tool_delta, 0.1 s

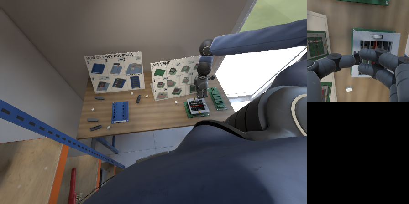R 333 757 544, 17 98 -5, 12 -7 -99, 5, tips 0 -16 159, 15 11 160, -15 11 160. Camera 1720, 0 85 53, 100 0 0

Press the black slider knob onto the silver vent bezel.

R504498524500501500495t500503498i500498499m500497499
